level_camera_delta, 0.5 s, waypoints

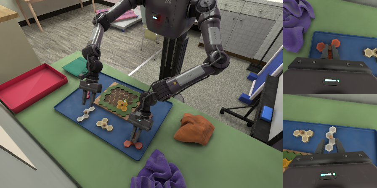R -289 643 534, -21 74 -64, -95 1 31, 36. L -31 677 342, -32 75 -57, -87 0 49, 11. Base. Camera 710, 1 73 69, 100 -1 0

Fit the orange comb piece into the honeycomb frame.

R500500500 L498453515500505499489 B500500500
